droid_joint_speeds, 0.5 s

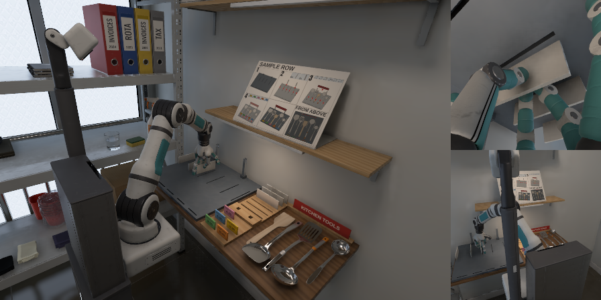R joints -31 33 88 3 53 -61, 592 327 58, 8 10 -99, 0 100 10, 2, tips 0 -8 145, 90 -29 145, 6 7 147, -6 7 146, -90 -29 145. Torso joints 609. Base. Camera -200 -707 748, 62 67 -41, 75 -66 6

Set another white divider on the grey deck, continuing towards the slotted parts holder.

[-0.01, -0.04, 0.18, -0.06, -0.27, 0.03, 1.00, 0.000, 0.000, 0.000, 0.000, 0.000, 0.000, 0.002, 0.003, 0.003, 0.004, 0.000, 0.001, 0.000, 0.000, 0.000, 0.000, 0.000, 0.000, 0.000]
